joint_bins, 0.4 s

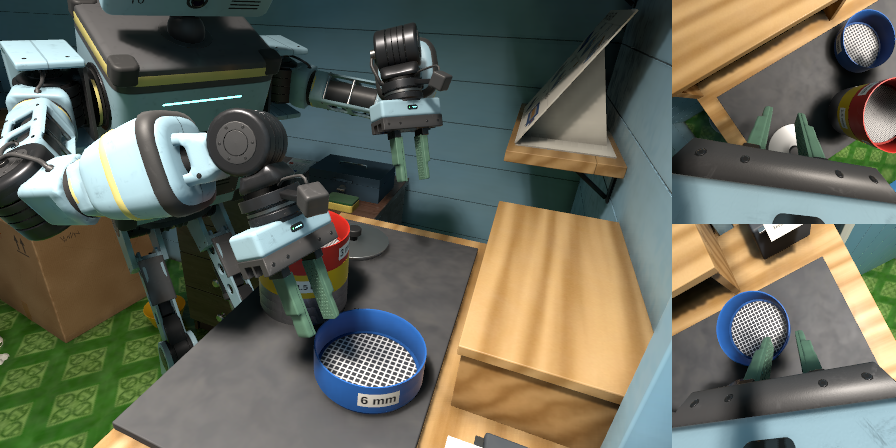R joints 107 20 -61 70 -125 85 31, 715 -144 120, 46 8 -88, 19 -98 1, 32. L joints 107 34 -55 101 -112 101 37, 588 167 186, 39 -13 -91, -33 -94 0, 32. Torso joints 385. Camera 1018 -389 437, -67 59 -45, 66 75 3

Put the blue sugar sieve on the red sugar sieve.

127 119 126 101 124 113 118 74 128 128 128 128 128 128 128 74 128
